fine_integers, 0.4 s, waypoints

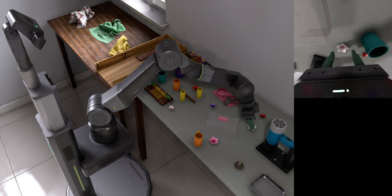R 646 -449 41, 21 -30 -93, 82 58 0, 55. Base. Camera -240 -916 1068, 39 62 -69, 82 -57 -5
64562,-44928,4119,12828,24839,-2436,5499,0,0,0

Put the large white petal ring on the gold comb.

64575,-44894,1731,12948,24831,-2453,5499,-14,-23,0
